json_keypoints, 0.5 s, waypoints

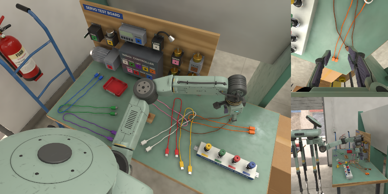R 721 -336 137, 9 -17 -98, 86 51 -1, 52. Base. Camera 144 -228 1008, 48 30 -83, 45 -89 -6
{"arm": {"points": [710.4, -315.9, 254.6, 690.4, -354.0, 137.0, 752.0, -317.5, 136.5]}, "base": [0.0, 0.0, 0.000]}

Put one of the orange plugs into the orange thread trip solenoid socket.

{"arm": {"points": [753.5, -465.9, 191.7, 727.6, -502.3, 74.7, 795.6, -479.9, 74.6]}, "base": [-0.1, 0.1, 0.000]}
